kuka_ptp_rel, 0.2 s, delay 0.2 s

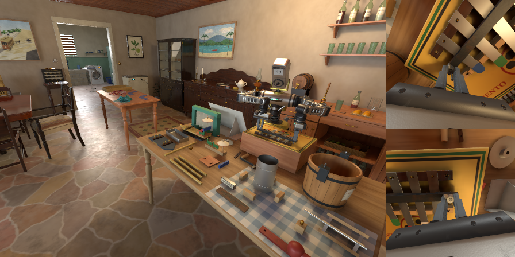R joints 94 8 -85 67 -88 97 62, 508 -9 205, 0 0 -100, -4 -100 0, 16. L joints 92 32 -80 61 -94 100 -52, 571 248 205, 0 0 -100, -99 -17 0, 16. Torso joints 380. Base. Camera 1896 289 729, -76 -52 -39, -57 82 2

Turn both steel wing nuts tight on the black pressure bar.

R: PTP_REL {A1 0.08, A2 -0.20, A3 -0.20, A4 -0.43, A5 0.11, A6 -0.17, A7 16.16}
R: GRIP(0.0)
L: PTP_REL {A1 0.07, A2 -0.05, A3 -0.20, A4 -0.11, A5 0.07, A6 -0.16, A7 -15.78}
L: GRIP(0.0)
